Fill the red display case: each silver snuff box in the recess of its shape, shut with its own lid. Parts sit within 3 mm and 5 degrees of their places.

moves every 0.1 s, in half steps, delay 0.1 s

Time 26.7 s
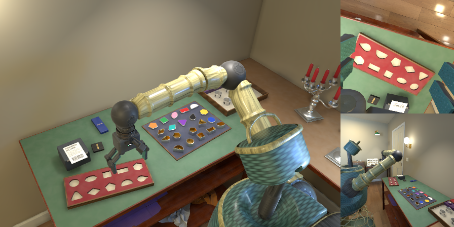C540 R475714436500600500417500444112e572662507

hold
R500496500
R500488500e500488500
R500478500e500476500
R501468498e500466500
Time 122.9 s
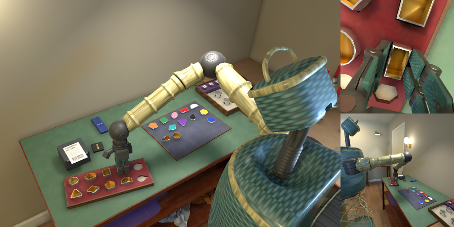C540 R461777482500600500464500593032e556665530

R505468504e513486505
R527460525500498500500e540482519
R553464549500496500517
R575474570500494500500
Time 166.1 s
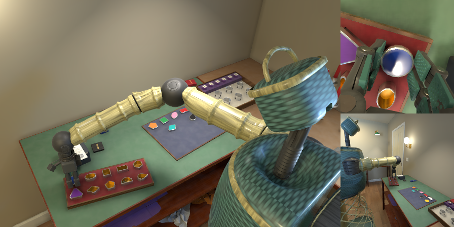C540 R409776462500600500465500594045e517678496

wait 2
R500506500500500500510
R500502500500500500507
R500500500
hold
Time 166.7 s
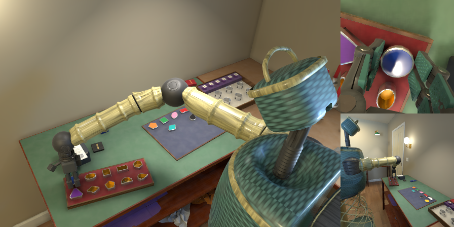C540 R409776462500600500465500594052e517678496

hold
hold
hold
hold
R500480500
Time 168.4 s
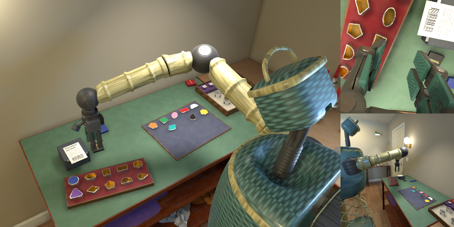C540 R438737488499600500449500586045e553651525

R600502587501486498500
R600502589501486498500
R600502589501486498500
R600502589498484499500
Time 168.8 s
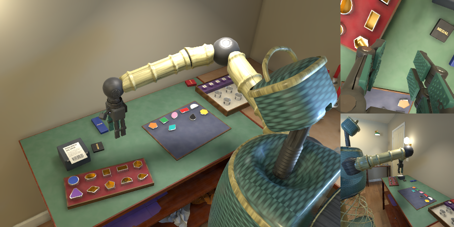C540 R460737507499600500440499580045e577650537

R600502589498484499500
R600502589501486498500
R598502587501488498500
R597500586501488498500
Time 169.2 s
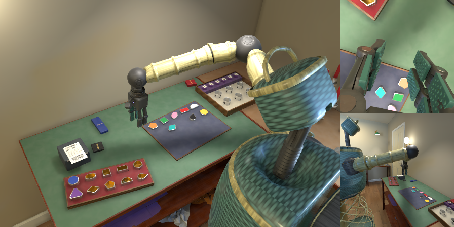C540 R482737526499600500432500573045e601652544

R598500587501486498500e603516516
R598500587501486498500e604520512
R595508585501488498500
R585536576501490498500
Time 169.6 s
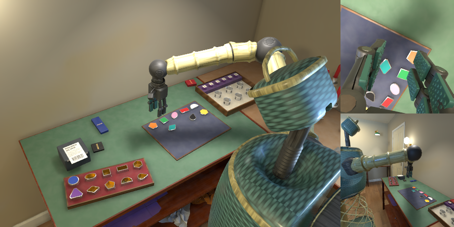C540 R504737546500600500424500565045e624656547

R571568562500492500500
R548590543500492500500
R527596527501494498500
R515592512501496498500
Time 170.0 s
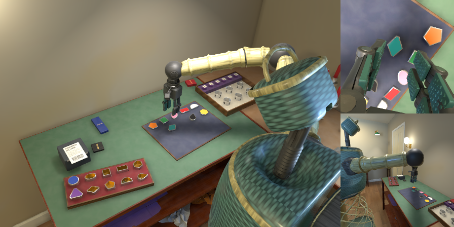C540 R518753558500600499420500560045e633664548

R507580505502496501500e494540506
R504562501
R502550501
R500536500
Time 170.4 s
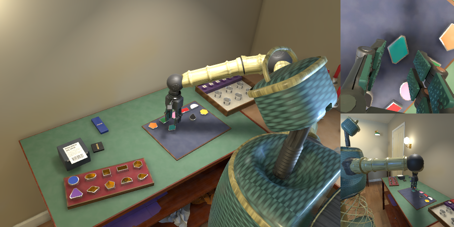C540 R520770559500600500419500559045e632671549

R498524499
hold
R501502498
hold
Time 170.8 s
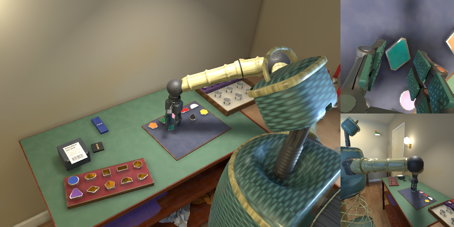C540 R520774560500600500419500559045e631672549

hold
hold
hold
R498498499
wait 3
R498508499
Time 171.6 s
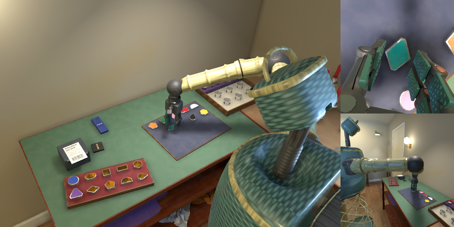C540 R520774559500600500419500559045e631672549

R498518499
R498526499
R498526499
R500518500
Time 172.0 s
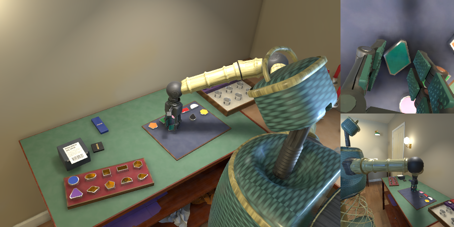C540 R520779560500600500419500559045e629674549

R500512500
hold
hold
R499500497500500500485
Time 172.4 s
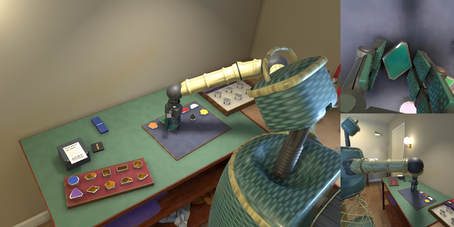C540 R520781560500600500419500559045e629675549

hold
hold
R500498500
hold
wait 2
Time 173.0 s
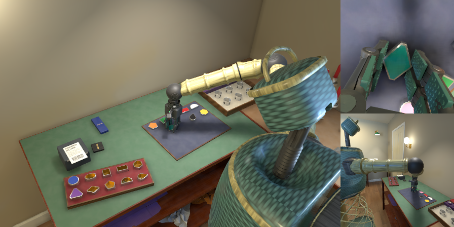C540 R520781560500600500419500559038e629675549

R499482497
R495462492500502500500
R479446471500504500500
R458442445501506498500
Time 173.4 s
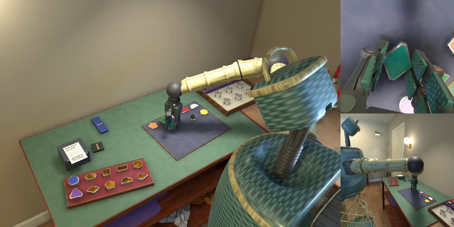C540 R518774557499600500420500560038e629671549

R437454420501510498500e445482499
R426470405500512500500e430486498
R422486399498514499500e417486495
R420492397498516499500e407490492
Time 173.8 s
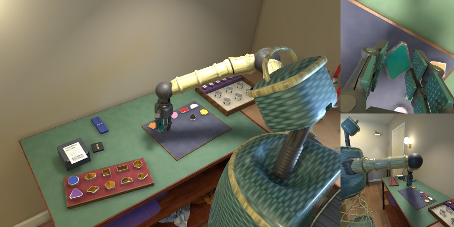C540 R502767538500600500426500567038e614667548

R420498397500518500500e406496489
R422498397499520502500
R422498397499520502500
R420500397500520500500
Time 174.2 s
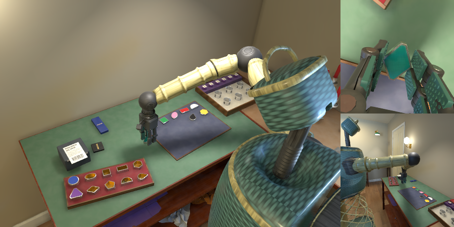C540 R485766515500600500436500577038e592666545

R420500397500520500500
R420500397499518502500e403506467
R422498397499518502500
R422500397499518502500
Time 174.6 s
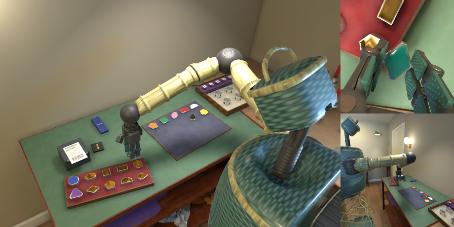C540 R467767492500600500449500586038e569666537

R422500399500518500500
R423502400500516500500
R430500406499512502500
R435502415499510502500
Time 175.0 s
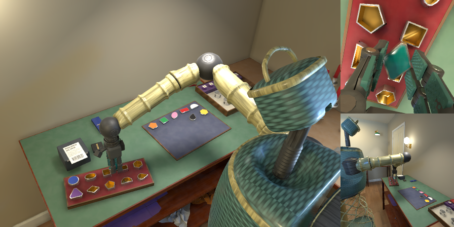C540 R450767470501600500459500591038e548666525

R443504428499508502500
R452506438499506502500
R463508450e460518469
R471510462
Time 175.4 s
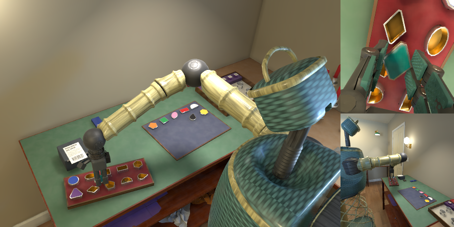C540 R439768456500600500464500593038e535669515

R481512476500500500500
R488510485
R496506492
hold
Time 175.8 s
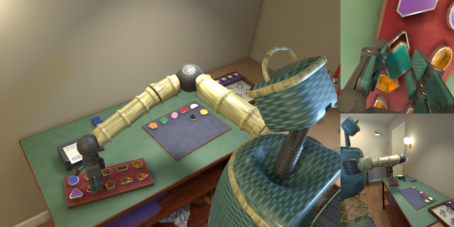C540 R436770452500600500464500593038e531671512

R500500500
hold
hold
R492502497
R485504495
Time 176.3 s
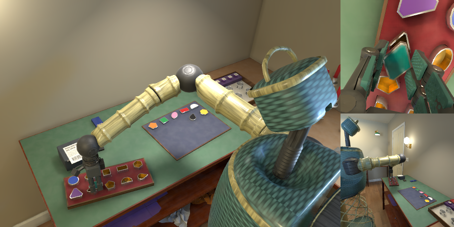C540 R436771452500600500464500593038e531672512

R484508492
R487510495
R494510498
R498510499
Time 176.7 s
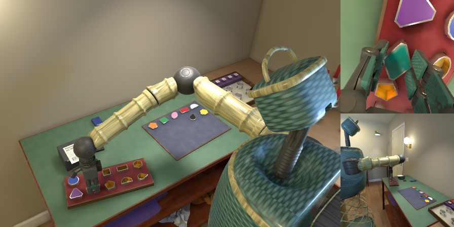C540 R433773451501600500464500593038e529673510

R500510500
R500512500
R501516498
R501520498
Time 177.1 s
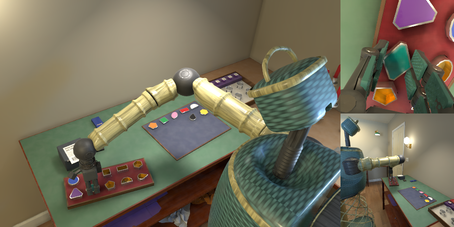C540 R433775451500600500464500593038e528675509

R500518500
hold
hold
R500506500500500500510
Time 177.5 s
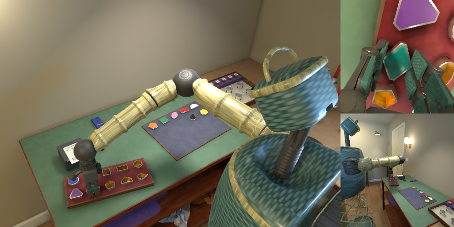C540 R433776451500600500464500593038e528675509

R500500500500500500508
hold
hold
R502498501
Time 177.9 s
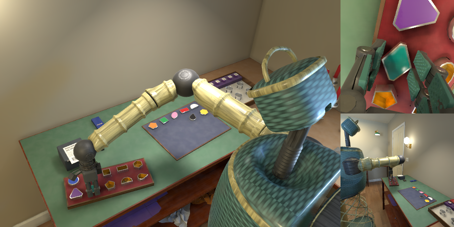C540 R433776451500600500464500593046e528675509

hold
hold
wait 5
R504484501
R507468509
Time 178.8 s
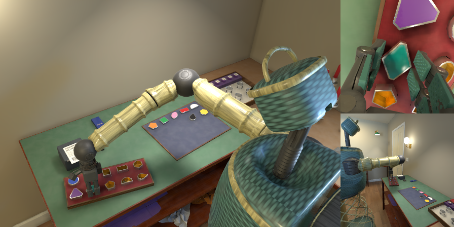C540 R433776451500600500464500593046e529674510

R525464537500496500500
R546470568500490500497
R560480592500486500500
R567488603500484500500
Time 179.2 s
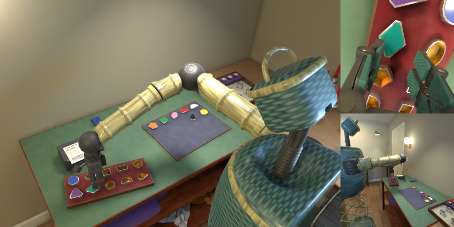C540 R440769462500600500459500591046e540669520

R568494605500480500500
R570496606501478498500
R570498606501476498500
R571500604500476500500e594504551
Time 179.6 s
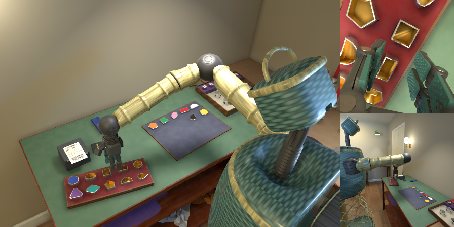C540 R455767485500600500445500584043e560667533

R569500604500474500500e596510547
R570500606501472498500
R568500605501472498500
R569500604501472498500
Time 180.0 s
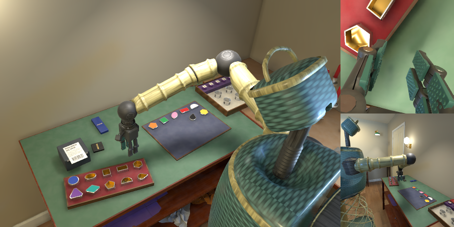C540 R471767509500600500429500570043e582668542

R569498604500472500500
R570498606500472500500
R570500606501474498500
R569500604501474498500e580510514
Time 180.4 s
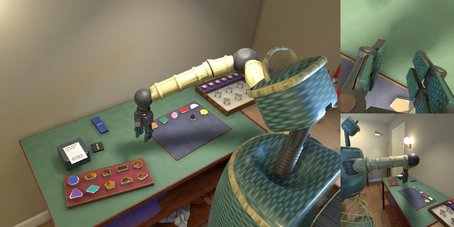C540 R487767532500600500416500554043e601669547

R569500604500474500500e579512511
R569500604502476501500e576510508
R568500605502478501500
R566502600501480498500
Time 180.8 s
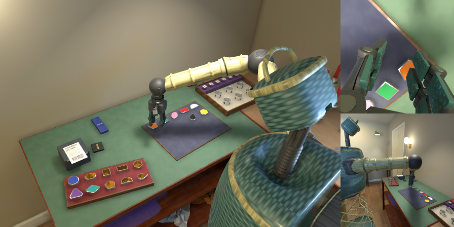C540 R502767555499600500407500537043e618671549

R562504593501484498500
R555506584502486501500
R548510573502490501500
R540512561501494498500
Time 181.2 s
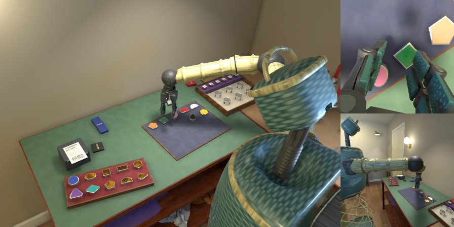C540 R516769576500600500403500525043e628673549

R530516547501496498500
R522518533
R514518520502500501500
R507516509
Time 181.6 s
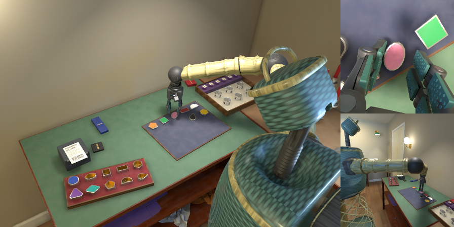C540 R523772585500600499403500522043e630675549

hold
R500502500
hold
hold
R498508499
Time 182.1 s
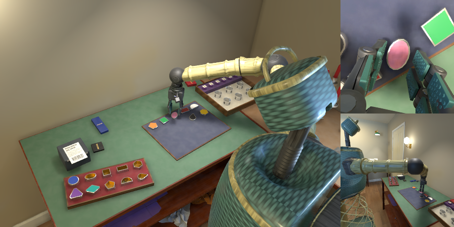C540 R523774586500600500403500523043e630676549

R498520499
R498526499
R498524499e497520501
R499520497e497516501
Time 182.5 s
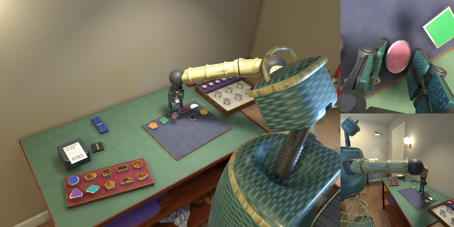C540 R523779586500600500403500523043e629679550

R501514498
R498504499
hold
hold
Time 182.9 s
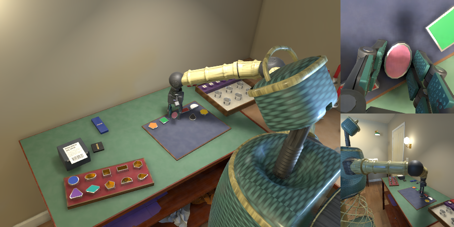C540 R523781586500600500403500523043e628680550

R501498498500500500485
hold
hold
hold
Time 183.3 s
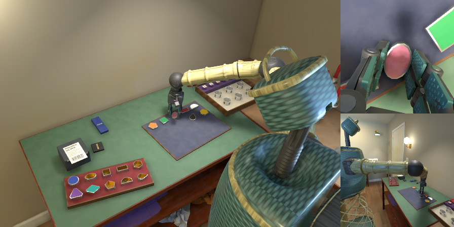C540 R523781586500600500403500523036e629680550

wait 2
R499482497
R494462494500502500500
R478446473500506500500
R458442446500510500500
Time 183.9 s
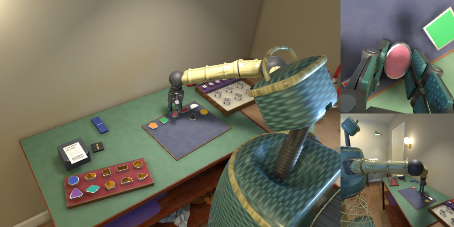C540 R522776585500600500403500524036e629676549

R437454422501514498500
R425470407501520498500
R422484399498524499500e437490498
R420492399497524501500e433496497
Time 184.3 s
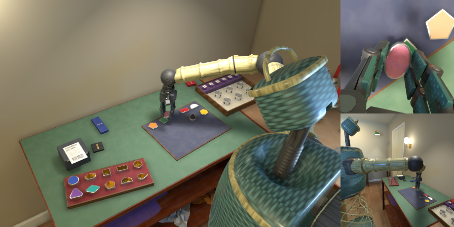C540 R508767567501600501407500536036e618671549

R420498399499526502500e425494494
R420498399500528500500e422492491
R420498399500530500500
R420500397500530500500
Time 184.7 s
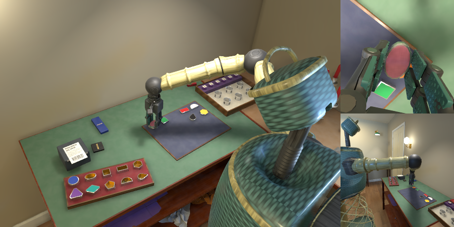C540 R490767545500600500416500555036e600669547

R422500399500530500500
R422500399499530502500
R419500401499530502500
R420500399500530500500e407506469
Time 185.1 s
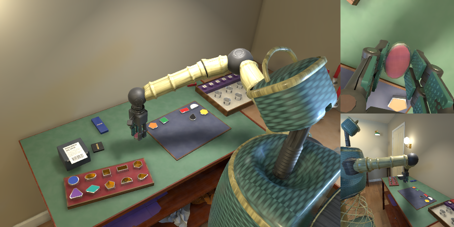C540 R472767523500600500431500573036e580668542

R422498399500528500500e409506465
R422498399499528502500
R421500401499526502500
R423502402500522500500
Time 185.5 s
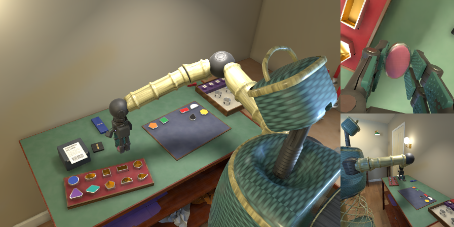C540 R454767500500600500449500586036e559668532

R429502408500520500500
R434502417499516502500
R445504429499512502500
R452506440499508502500
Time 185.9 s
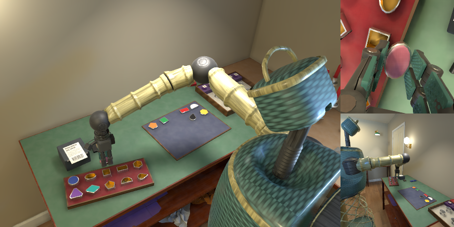C540 R439767481500600500461500592036e542670521

R462508452
R471510462
R482510474500500500500
R490510486
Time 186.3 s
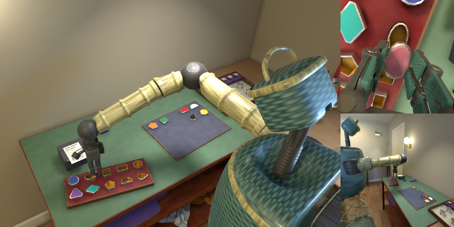C540 R431770471500600500464500593036e534672515

R496508494
hold
hold
R500498500
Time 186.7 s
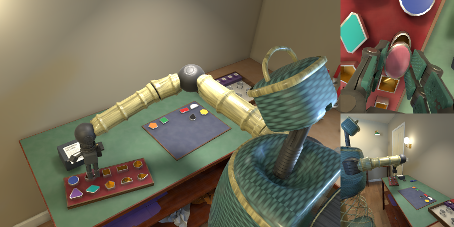C540 R430771470500600500464500593036e534673514

R498498499
R492502497
R487504495
R486508493
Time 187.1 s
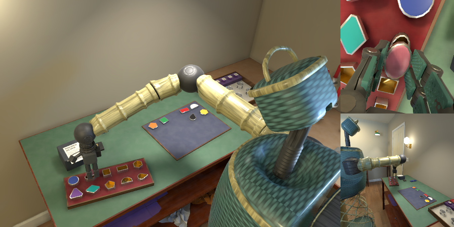C540 R428771469500600500464500593036e532673513

R488510493
R494510498
R498508499
R500510500
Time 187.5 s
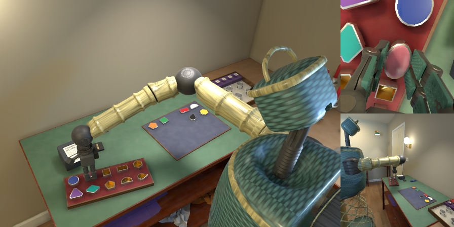C540 R427773469500600500464500593036e531675512

R500512500
R501516498
R500522500
R500518500
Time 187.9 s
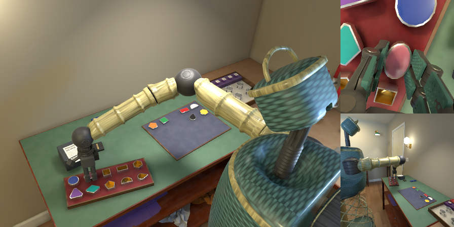C540 R427776469500600500464500593036e530677512

R500512500500502500500
hold
hold
R500506500500500500510
